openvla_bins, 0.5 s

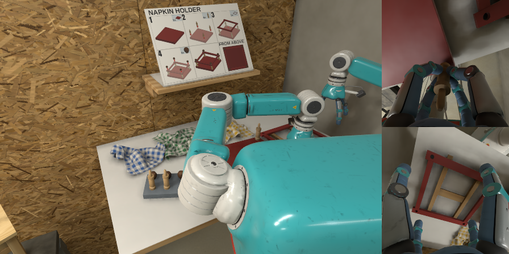R 557 -54 965, 4 88 48, -100 5 -3, 126, tips 0 -73 123, 72 0 123, 0 72 123, -72 0 123. L 368 113 840, -1 88 47, 69 -34 64, 14, tips 0 11 122, 15 0 122, 0 -16 122, -13 0 122. Base. Camera 603, -4 -87 -49

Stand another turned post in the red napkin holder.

128 128 128 128 128 128 255 128 128 128 128 128 128 128 128 128 128 128 128 129 134 131 128 128 128 0 128 128 128 128 128 127 128 128 128 128 127 127 128 128 128
